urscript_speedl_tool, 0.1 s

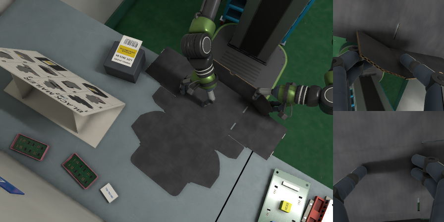R 116 991 391, -18 97 -16, -78 -4 62, 71, tips 0 -44 145, 12 44 147, -12 44 147. L 351 964 364, -42 90 15, -83 -44 35, 40, tips 0 27 145, 12 -30 147, -12 -29 146. Base. Camera 1812, 1 95 32, 100 -1 0

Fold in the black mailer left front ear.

speedl(in_tool([-0.004, -0.002, 0.007, 0.00, 0.00, 0.00]), a=5) # right
rq_move(109) # right
set_thumb([0.000, 0.000, 0.000]) # right
set_index([0.000, 0.000, 0.000]) # right
set_middle([0.000, 0.000, 0.000]) # right
speedl(in_tool([0.030, 0.002, 0.002, -0.02, -0.21, 0.59]), a=5) # left
rq_move(196) # left
set_thumb([0.000, 0.185, 0.065]) # left
set_index([0.000, -0.123, 0.038]) # left
set_middle([0.000, -0.117, 0.037]) # left
set_base([0.000, 0.000, 0.00])
